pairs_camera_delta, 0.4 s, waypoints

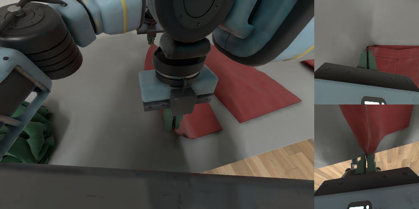R 33 41 265, 3 71 70, 99 -14 10, 6. L -28 -289 549, -5 15 99, 99 -11 6, 3. Base. Head 3 57. Camera 388, 0 -54 -84

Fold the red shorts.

R: position x=+15 y=-22 z=-24 rotation rx=-1.5 ry=+0.6 rz=+0.1 grip=-6 | L: position x=+6 y=-11 z=-14 rotation rx=+1.1 ry=-0.4 rz=+0.2 grip=-2 | base forward=+0 left=+0 turn_left=+0.0 | head pan=-0.1 tilt=+0.0
